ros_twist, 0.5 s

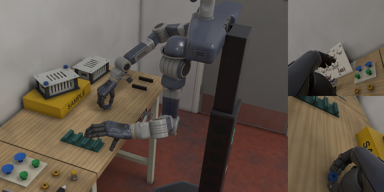R 490 41 880, -1 0 -100, 49 87 0, 18, tips 15 29 124, 24 63 125, 6 62 125, -10 40 65, -21 39 58. L 262 519 1076, 61 21 -77, -72 -26 -64, 96, tips 15 12 123, 21 -106 124, 4 -106 125, -13 -107 122, -28 -104 102. Base. Camera -312 1518 2009, 31 -78 -54, -92 -39 4

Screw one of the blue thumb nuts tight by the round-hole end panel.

right_twist: {linear: {x: 0.040, y: -0.186, z: 0.086}, angular: {x: 0.00, y: 0.00, z: -0.04}}
right_gripper: {position: 0.003}
right_thumb: {thumb_x: 0.002, thumb_y: 0.007, thumb_z: -0.001}
right_index: {index_x: -0.001, index_y: -0.007, index_z: -0.004}
right_middle: {middle_x: 0.000, middle_y: -0.005, middle_z: -0.003}
right_ring: {ring_x: 0.000, ring_y: 0.000, ring_z: -0.008}
right_little: {little_x: 0.000, little_y: 0.001, little_z: -0.005}
left_twist: {linear: {x: 0.000, y: -0.001, z: 0.000}, angular: {x: 0.00, y: 0.00, z: 0.00}}
left_gripper: {position: 0.096}
left_thumb: {thumb_x: 0.000, thumb_y: 0.000, thumb_z: 0.000}
left_index: {index_x: 0.000, index_y: 0.000, index_z: 0.000}
left_middle: {middle_x: 0.000, middle_y: 0.000, middle_z: 0.000}
left_ring: {ring_x: 0.000, ring_y: 0.000, ring_z: 0.000}
left_little: {little_x: 0.000, little_y: 0.000, little_z: 0.000}
cmd_vel: {linear: {x: 0.000, y: 0.000}, angular: {z: 0.000}}
